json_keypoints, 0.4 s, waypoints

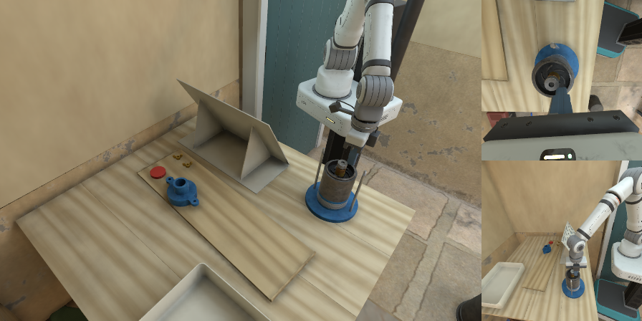R 393 388 183, 0 1 -100, -93 -37 0, 0. Base. Camera 1021 757 778, -41 -62 -67, -84 55 0
{"arm": {"points": [392.5, 387.5, 303.3, 402.1, 391.8, 183.4, 383.5, 384.5, 183.3]}, "base": [0.0, 0.0, 0.000]}

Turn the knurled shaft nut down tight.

{"arm": {"points": [430.7, 393.3, 302.9, 440.8, 398.2, 183.0, 422.2, 390.6, 182.8]}, "base": [-0.1, 0.0, 0.000]}
